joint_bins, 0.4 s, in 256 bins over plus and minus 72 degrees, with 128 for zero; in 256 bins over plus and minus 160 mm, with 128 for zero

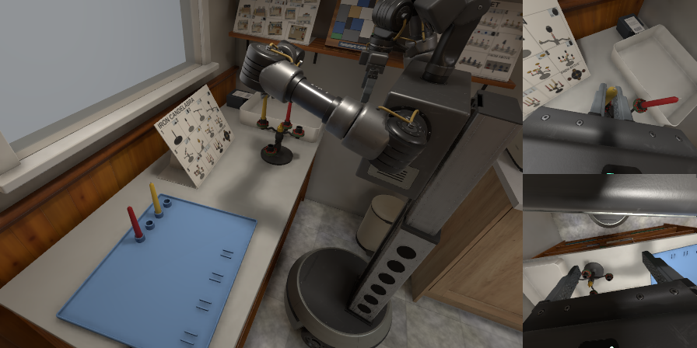R joints 153 3 -84 124 -47 52 -138, 210 14 462, 0 0 -100, -26 97 0, 110. L joints 103 4 -98 94 -57 -26 -35, 620 -85 293, 60 -38 -70, -53 -85 0, 14. Torso joints 765. Base. Camera 73 863 766, 37 -67 -64, -84 -54 8

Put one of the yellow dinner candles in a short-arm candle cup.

128 128 128 128 128 128 128 255 127 128 128 128 129 127 128 17 128 128 128 128
